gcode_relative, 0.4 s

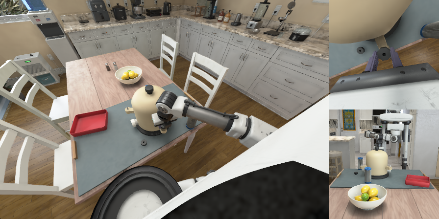R 529 -176 158, 21 -4 -98, -12 -99 1, 34. Base. Head -27 49. Camera 239 -35 655, 58 -30 -75, -45 -89 0

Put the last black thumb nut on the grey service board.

G91 G1 X5.0 Y-33.7 Z26.1 A0.1 B0.0 C-7.4 S27.8
